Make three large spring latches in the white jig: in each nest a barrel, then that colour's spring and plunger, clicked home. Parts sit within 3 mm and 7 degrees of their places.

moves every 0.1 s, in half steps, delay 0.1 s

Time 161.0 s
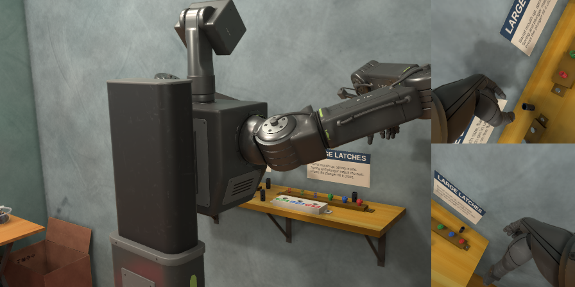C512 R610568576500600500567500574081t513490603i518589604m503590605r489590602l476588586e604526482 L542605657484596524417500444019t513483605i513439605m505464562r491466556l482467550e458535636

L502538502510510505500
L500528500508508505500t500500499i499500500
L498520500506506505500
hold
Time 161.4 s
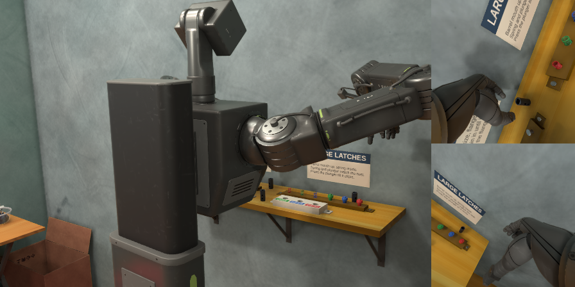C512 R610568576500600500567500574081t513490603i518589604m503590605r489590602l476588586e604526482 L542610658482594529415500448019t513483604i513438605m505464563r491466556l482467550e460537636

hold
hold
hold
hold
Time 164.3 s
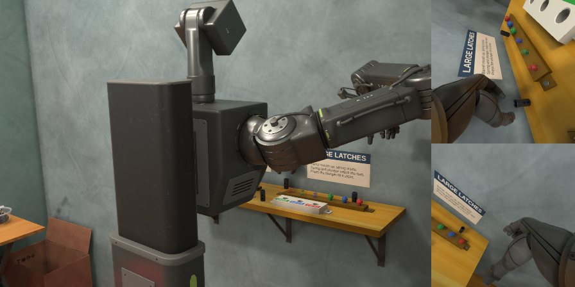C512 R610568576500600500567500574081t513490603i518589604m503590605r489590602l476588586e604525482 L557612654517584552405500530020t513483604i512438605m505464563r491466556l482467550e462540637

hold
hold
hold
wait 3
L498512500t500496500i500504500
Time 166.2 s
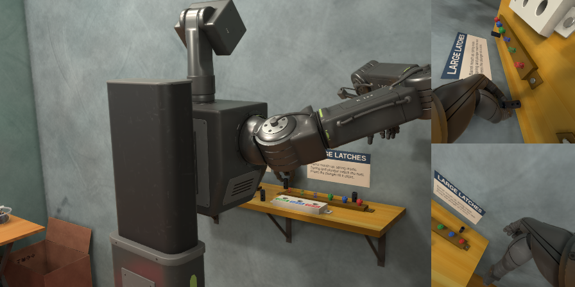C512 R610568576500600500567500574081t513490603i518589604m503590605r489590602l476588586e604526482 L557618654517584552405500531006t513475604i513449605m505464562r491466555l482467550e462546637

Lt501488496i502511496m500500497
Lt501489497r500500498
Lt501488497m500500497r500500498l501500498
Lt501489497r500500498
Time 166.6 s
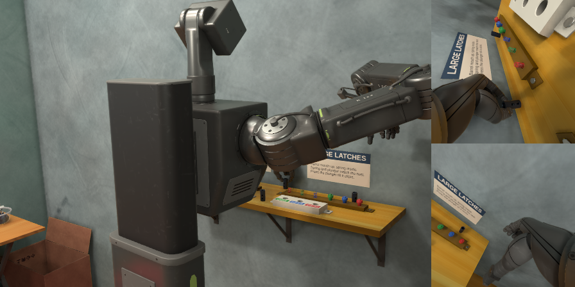C512 R610568576500600500567500574081t513490603i518589604m503590605r489590602l476588586e604526482 L557618654517584552405500531005t513474604i514450605m505463559r492466553l483467548e462545637

Lm500500497r500500498l500500498
Lr500500498l500500498
hold
Lm500500498r500500498l500500498
hold
L498488500
L499476494m500500498r500499498l500499499
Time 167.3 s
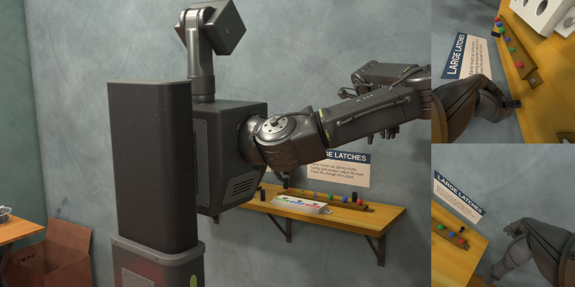C512 R610568576500600500567500574081t513490603i518589604m503590605r489590602l476588586e604526482 L557618654517584552405500531005t513474604i514449605m505463555r492466549l482467544e462545637

L495460471500496500500
L490454443500490500500
L486456408500482500500m500499499r500499499l500499499
L482466383500476500500e502504500
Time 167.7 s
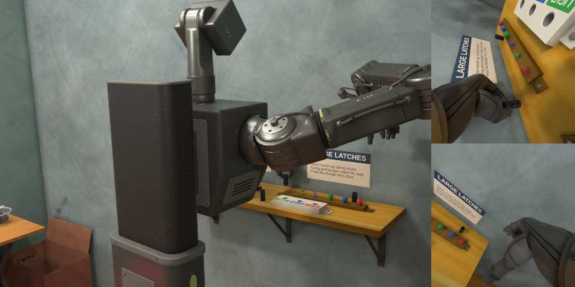C512 R610568576500600500567500574081t513490603i518589604m503590605r489590602l476588586e604526482 L556611646514584553404500527005t513474604i514449605m505463553r492465548l482466543e459543637

L482478367500474500500e524508499
L482488365500472500500e547510495
L483500374500472500500e561518492
L483508392500472500500e565520491
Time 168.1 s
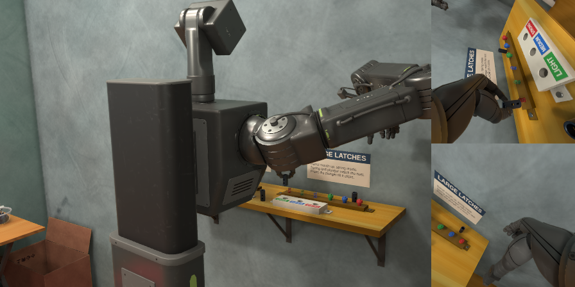C512 R610568575500600500567500574081t513490603i518589604m503590605r489590602l476588586e604526482 L553608626507583555401500513005t513474604i514449605m505462553r492465547l482465543e465545637

R498498500 L488514422500476500500e562520488
L493516451500482500500
L497514476500488500500
hold
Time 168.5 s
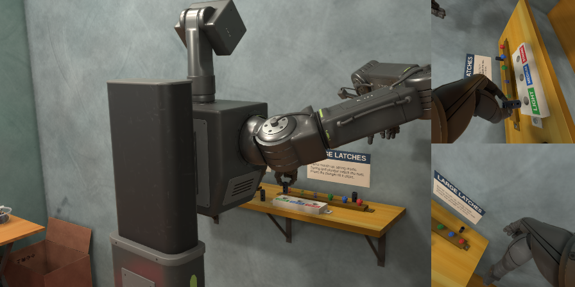C512 R610568576500600500567500574081t513490603i518589604m503590605r489590602l476588586e604526482 L551611613499583555400500498005t513474604i514449605m505462553r492465547l482465542e474548635

hold
hold
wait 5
L498502500498500500500
L498506500
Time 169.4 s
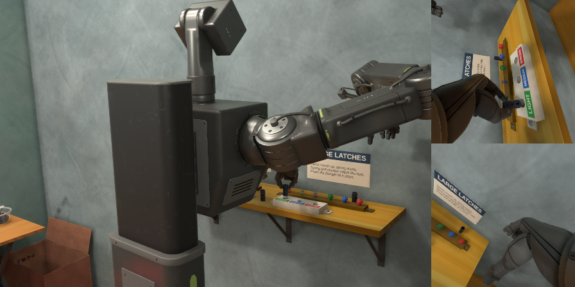C512 R610568576500600500567500574081t513490603i518589604m503590605r489590602l476588586e604526482 L551611613499584555400500497005t513474604i514449605m505462553r492465547l482465542e474549635

L498510500
L498512500
L498512498
L498510498
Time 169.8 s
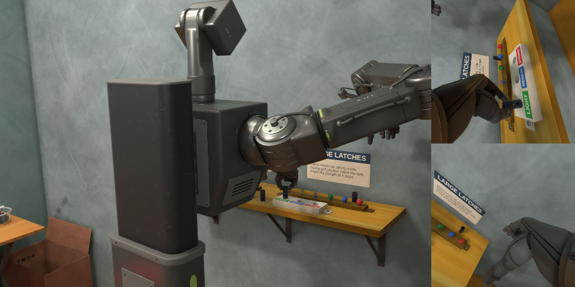C512 R610568576500600500567500574081t513490603i518589604m503590605r489590602l476588586e604526482 L551613613498584554400500497005t513474604i514449605m505462553r492465547l482465542e474550635

L498510500
L498512500
L498512500
L498512500
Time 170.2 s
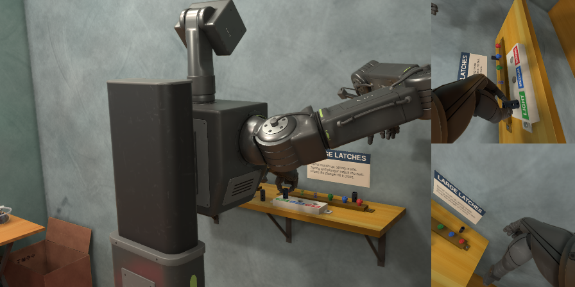C512 R610568576500600500567500574081t513490603i518589604m503590605r489590602l476588586e604526482 L551616613498584554400500497005t513474604i514449605m505462553r492465547l482465542e475552635

L498510500
L498510500t502489497r499499499
hold
L498504498
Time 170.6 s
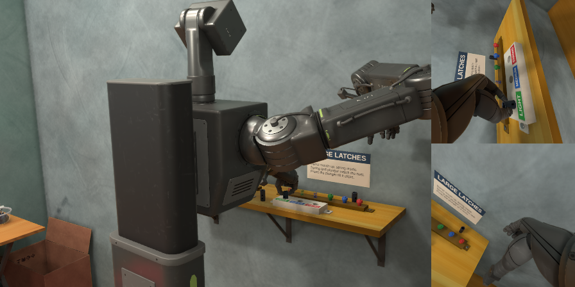C512 R610568576500600500567500574081t513490603i518589604m503590605r489590602l476588586e604526482 L551617613499584554400500497005t513474604i514449605m505462553r491464547l482465542e475553635

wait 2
L498500500t501494499i500505499
L498498500t501500500i501500500
Lt500501500i500499500
L498496500t500502500i500499500
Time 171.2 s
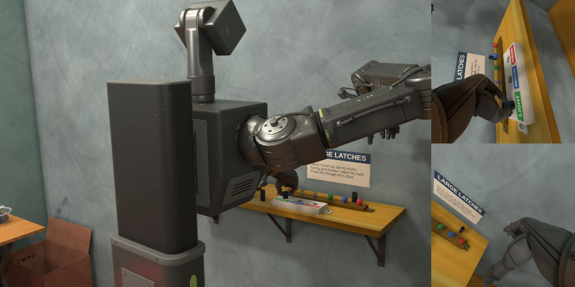C512 R610568576500600500567500574081t513490603i518589604m503590605r489590602l476588586e604526482 L551617613499584554400500497007t513475604i514448605m505462553r491464547l482465542e475553635

L498486500t500502500i500498500
L494470501t500503500i500497500
L472456515494496499500t500507500i500492500m500501503r500501503l500501503e461468510
L446452533486490499500t500506500m500501506e424464516
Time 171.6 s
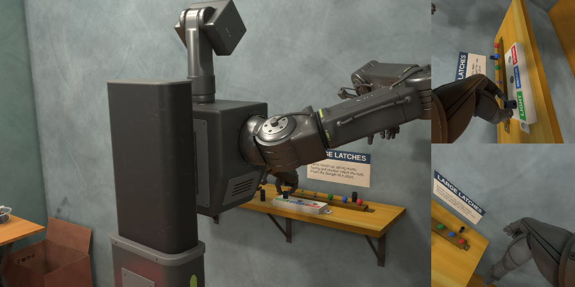C512 R610568576500600500567500574081t513490603i518589604m503590605r489590602l476588586e604526482 L551615613499584554400500497011t512477604i514446605m505462553r491464547l482465542e473550635

L421466548476482497500i499494500m500502506r500502506l501502505e387478518
L412486555470476497500m500500505r500500504l501501503e376492513
L427504547470476497500m500500504e399502505
L450514531476482497500r500500502l500500501
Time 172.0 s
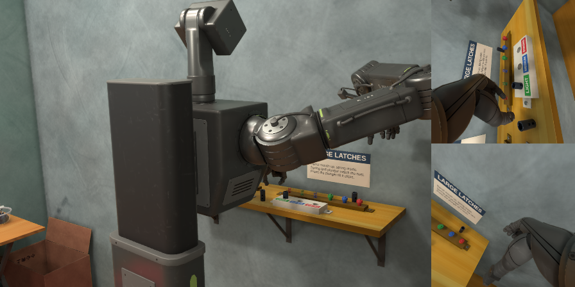C512 R610568576500600500567500574081t513490603i518589604m503590605r489590602l476588586e604526482 L538610621495591542401501487019t512482604i513439605m505464560r491465552l482467547e453548638

L474514515486490499500l500500501
Ll500500501
Lr500500501l500500501
Lr500500501l500500501
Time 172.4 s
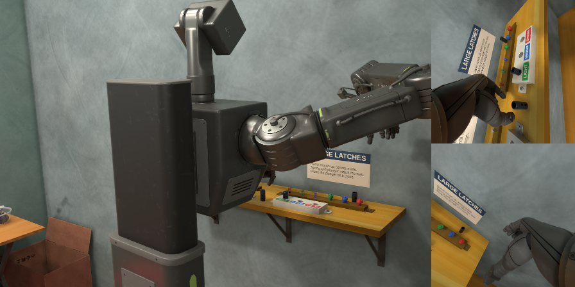C512 R610568576500600500567500574081t513490603i518589604m503590605r489590602l476588586e604525482 L534612623494594533402500481019t512483604i513438605m505464562r491466555l482467549e449549638

Ll501500501
Ll501500501
Lr500501501
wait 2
L500512498500498500500t500495500i500505500
L500524496
L500532496
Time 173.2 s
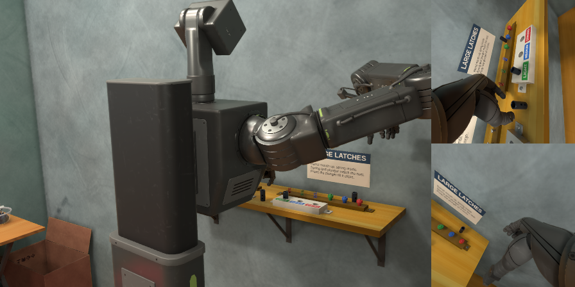C512 R610568576500600500567500574081t513490603i518589604m503590605r489590602l476588586e604525482 L534614623493594533402500480013t512479604i513442605m505464562r491466556l482467550e450550638

L498530498t500496500i500505500
L498522500t500496500i500505500
L498514500t500496500i500505500
L498506500500500500500t500496500i500505500
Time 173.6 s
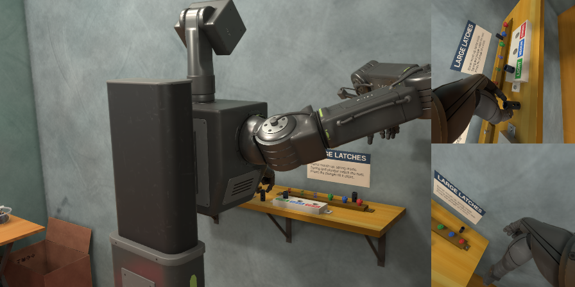C512 R610568576500600500567500574081t513490603i518589604m503590605r489590602l476588586e604525482 L534618623493594533402500480007t513475604i513447605m505464562r491466556l482467550e450552638

Lt500496500i500505500
Lt500499499i500502499
Lt501494498i501506498m500500499r500500499l500500499
Lt502490497i502510496m500500497r500500497l500500498
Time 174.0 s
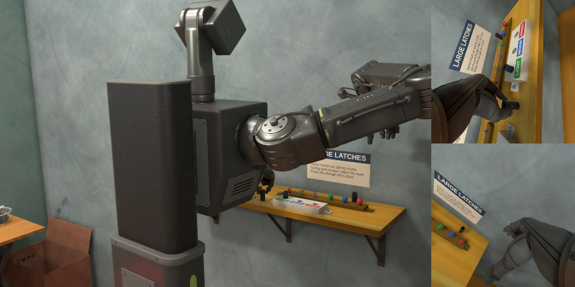C512 R610568576500600500567500574081t513490603i518589604m503590605r489590602l476588586e604525482 L534619623493594533402500480005t512474604i513449605m505464561r491466555l482467549e450552638

Lt502488496i502511496l501500498
Lt501488497m500500497l501500498
L498496498m500500497r500500498l501499498
L500488498r500500498l500500498
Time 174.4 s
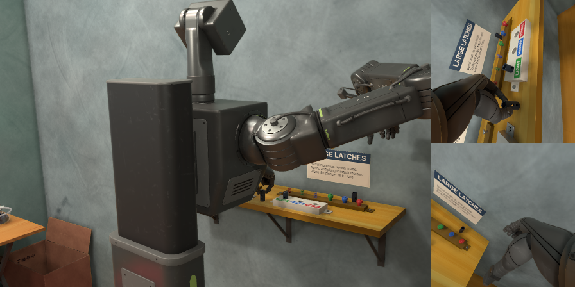C512 R610568576500600500567500574081t513490603i518589604m503590605r489590602l476588586e604525482 L534618623493594533402500480004t513473604i513449605m505464558r491466553l483467547e450552638

L502476496m500500497r500500498l500500498
L511454491
L526438481m500500497r500500498l500500498
L554436463e569460497
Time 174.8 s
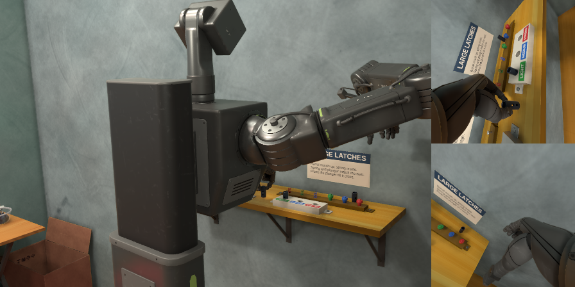C512 R610568576500600500567500574081t513490603i518589604m503590605r489590602l476588586e604525482 L535612622493594533402500480004t513473604i513449605m505464555r492467550l482467545e452549638

L580446446
L597468434m500499499r500499498l500499499
L602488428e631482474
L591512435e622484467
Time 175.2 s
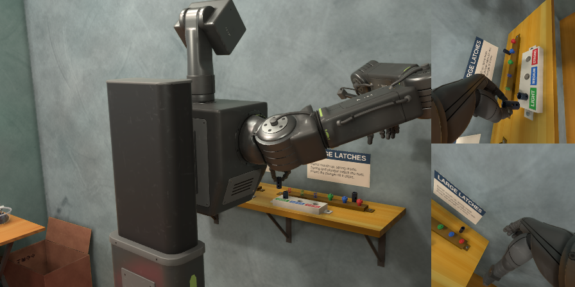C512 R610568576500600500567500574081t513490603i518589604m503590605r489590602l476588586e604525483 L553606611492594533402499480005t513473604i513449605m506463553r492466548l482466543e471545636

L574526447e600494466
L548534465
L524530480
L507520493
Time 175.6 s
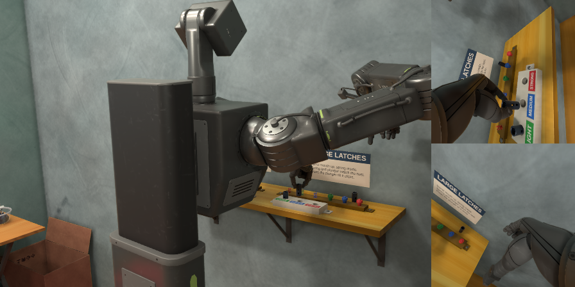C512 R610568575500600500567500574081t513490603i518589604m503590605r489590602l476588586e604526482 L561611605492594533402499480005t513473604i513449605m506463553r492466548l482466543e485545631

hold
hold
hold
hold
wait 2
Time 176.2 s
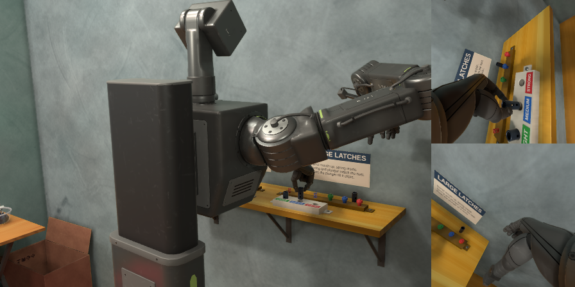C512 R610568576500600500567500574081t513490603i518589604m503590605r489590602l476588586e604526482 L562612605493594533402500480005t513473604i513449605m506463553r492466548l482466543e485546631

L498502500
L498504502
L498508502500500498500
L498510502
L498512502
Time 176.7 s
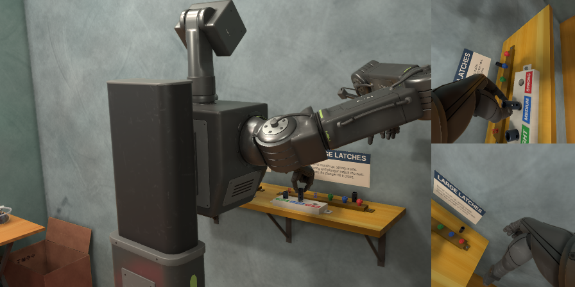C512 R610568576500600500567500574081t513490603i518589604m503590605r489590602l476588586e604526482 L562613605493594533402500480005t513473604i513449605m506463553r492466548l482466543e485547631

L498510500
L498510500
L498510500t502489497r500499499l500499499
L498510500
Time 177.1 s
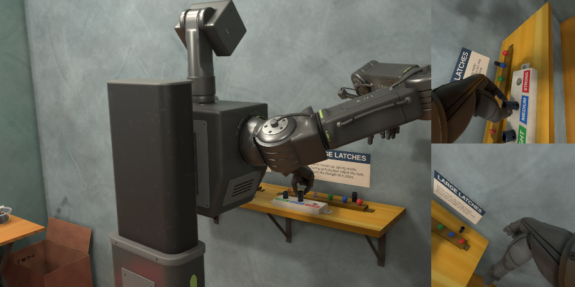C512 R610568576500600500567500574081t513490603i518589604m503590605r489590602l476588586e604526482 L562615605494594533402500480005t513473604i513449605m506463553r492466548l482466543e486548631

L498510500
L498510500
L498512500
hold
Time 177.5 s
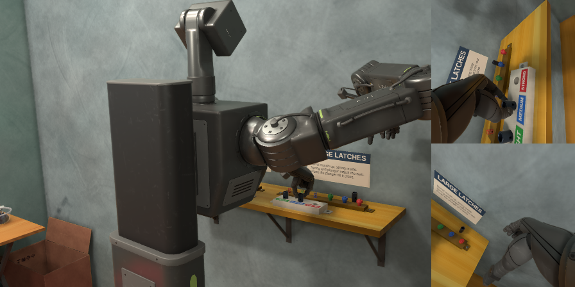C512 R610568576500600500567500574081t513490603i518589604m503590605r489590602l476588586e604526482 L562617605494594533402500480005t513473604i513449605m506463553r492465547l481465542e486550631

L498506500
hold
L498502500
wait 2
L498500500t501494499i501505499
Lt500499500i500500501
L498498500t500501500i500499500
L496496500t500502500i500499500
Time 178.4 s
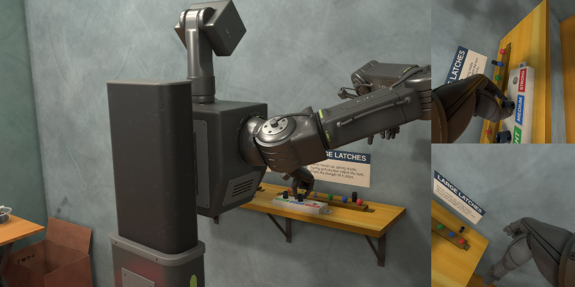C512 R610568576500600500567500574081t513490603i518589604m503590605r489590602l476588586e604526482 L562618605494594533402500480007t513475605i513448605m506463553r492465547l481465542e486550631

L496486500i500498499
L502472500t500503500i500497500
L526458503t500507500i499492500m500500502r500501503l500501503
L556452504500502500500m500500505e534470481
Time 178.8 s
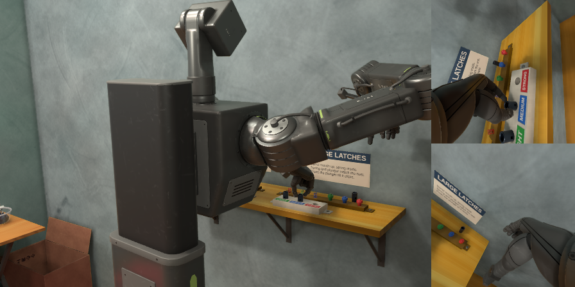C512 R610568576500600500567500574081t513490603i518589604m503590605r489590602l476588586e604526482 L563614605494594533402501480012t513478605i513444605m506463553r492465548l481465543e486548631

L592460508500506500500r500501506l501502505e555480470
L618472508500514500500i500497500m500500505l501501502e566488461
L632486510500524500500m500500504r500501503e573504453
L634496510500532498500m500501504r500500502l500500501
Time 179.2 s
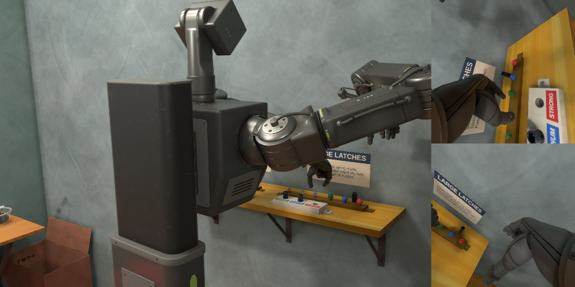C512 R610568575500600500567500574081t513490603i518589604m503590605r489590602l476588586e604526482 L581609607495594534401499487019t513483605i513439605m506463560r492466553l482467547e497545624

L626504511500538498500r500500502
L612510510500538496500
L582516509500534496500l500500501
L552518505502526496500l500500501
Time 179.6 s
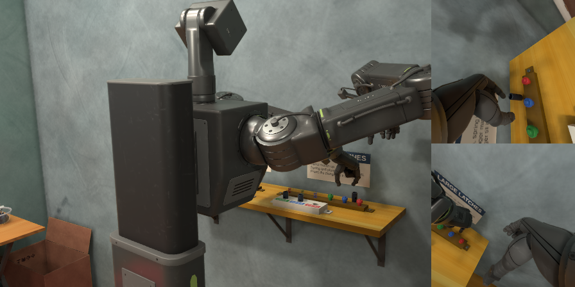C512 R610568575500600500567500574081t513490603i518589604m503590605r489590602l476588586e604526482 L602610608502594534400499508019t513483605i513438605m506464562r492466555l482467548e507550616

L524514503502516498500l500500501
Ll500500501
L498500500500502498500
L496500500l501500501
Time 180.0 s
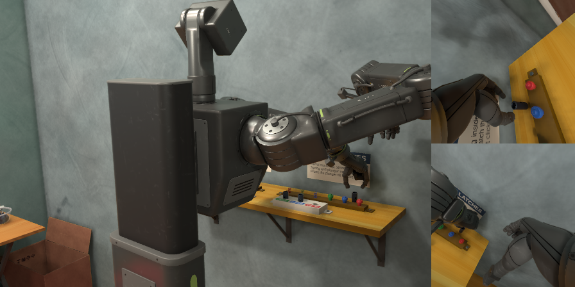C512 R610568576500600500567500574081t513490603i518589604m503590605r489590602l476588586e604526482 L605612609505594534401500515019t513483605i513438605m506464562r492466555l482467549e509552614

hold
hold
hold
L496510500t500496500i500503500
L496522500t500494500i500505500
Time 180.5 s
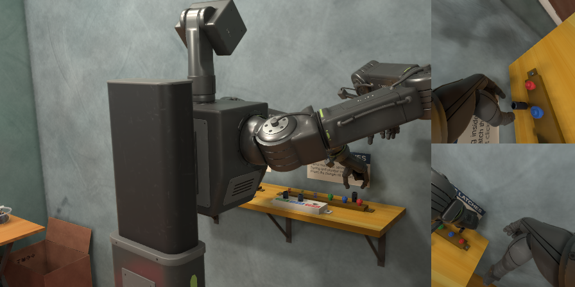C512 R610568575500600500567500574081t513490603i518589604m503590605r489590602l476588586e604526482 L605612609505594534401500515019t513482605i513439605m506464562r492466555l482467550e509552614

L496530500
L496530500t500495500i500505500
L496522500t500495500i500505500
L496514500i500505500
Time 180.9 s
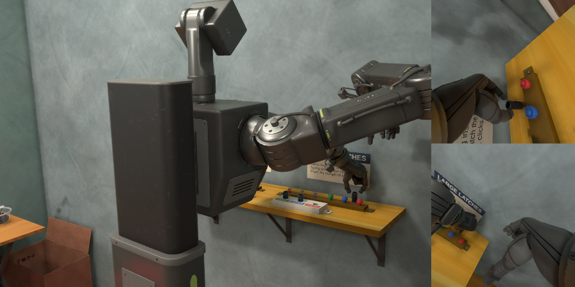C512 R610568576500600500567500574081t513490603i518589604m503590605r489590602l476588586e604526482 L605618609505594534401500515009t513476605i513445605m506464562r492466555l482467550e509556614

Lt500495500i500505500
Lt500495500i501505500
Lt500496499i500504499
Lt501492497i501509497m500500498r500500498l500500499
